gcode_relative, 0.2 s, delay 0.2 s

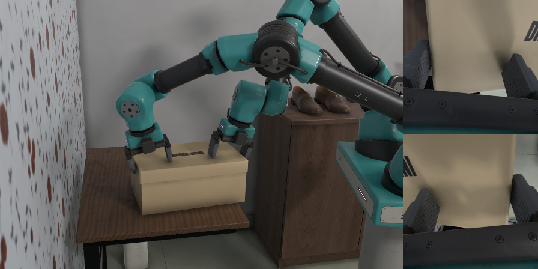R 550 88 877, 27 -6 -96, -89 -40 -22, 94. L 765 176 878, -15 -24 -96, -91 -33 23, 94. Camera 543 1277 1331, 7 -95 -32, -100 -8 2

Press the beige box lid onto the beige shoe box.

T1 G91 G1 X4.3 Y0.1 Z-7.9
T2 G91 G1 X5.0 Y-0.2 Z-6.9 A0.0 B0.0 C0.0 S93.9
